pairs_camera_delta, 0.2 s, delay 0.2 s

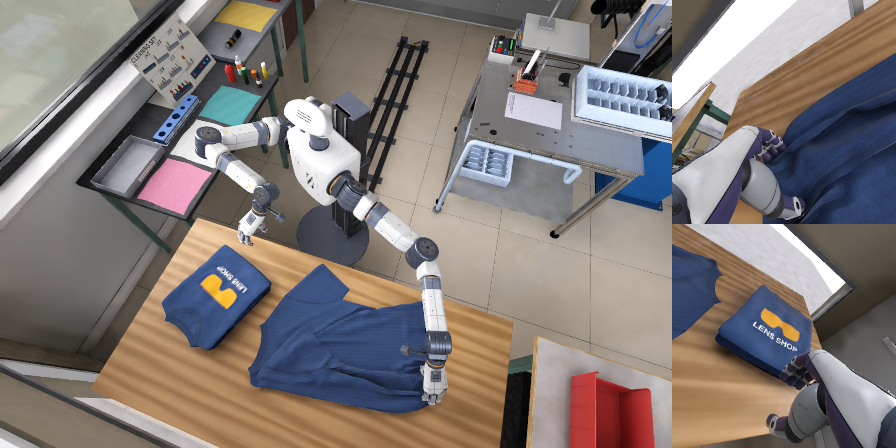R -313 55 1348, 1 47 88, -74 60 -32, 50, tips 15 15 124, 21 79 125, 4 79 125, -12 80 122, -28 82 110. L 308 557 1188, 0 48 88, -1 -88 48, 72, tips 15 -5 125, 21 -91 125, 4 -93 125, -12 -91 122, -28 -92 108. Base. Camera 1333, -1 -48 -88

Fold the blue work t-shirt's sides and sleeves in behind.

R: position x=+0 y=+0 z=+0 grip=-1 thumb thumb_x=+0 thumb_y=+0 thumb_z=+0 middle middle_x=+0 middle_y=-1 middle_z=+0 ring ring_x=+0 ring_y=+0 ring_z=+0 little little_x=+0 little_y=+0 little_z=+0 | L: position x=+2 y=-30 z=-20 rotation rx=+0.2 ry=+0.0 rz=+0.1 grip=-13 thumb thumb_x=+1 thumb_y=-11 thumb_z=-1 index index_x=+0 index_y=+9 index_z=+0 middle middle_x=+0 middle_y=+4 middle_z=+0 ring ring_x=+0 ring_y=+3 ring_z=+0 little little_x=+0 little_y=+2 little_z=+1 | base forward=+0 left=+0 turn_left=+0.0
